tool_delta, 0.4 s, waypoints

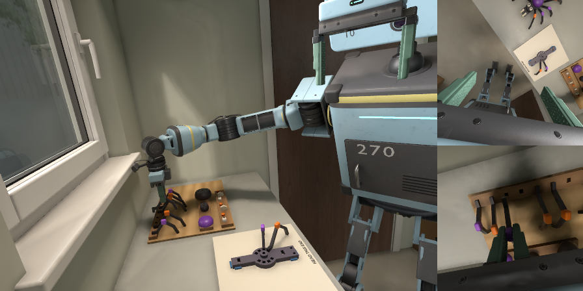R -261 407 799, 0 100 0, -11 0 99, 11. L 233 18 407, 0 100 0, -74 0 68, 110. Base. Camera 1290, -3 27 96, 99 12 0

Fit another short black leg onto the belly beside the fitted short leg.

R455466470500500465495 L500500500
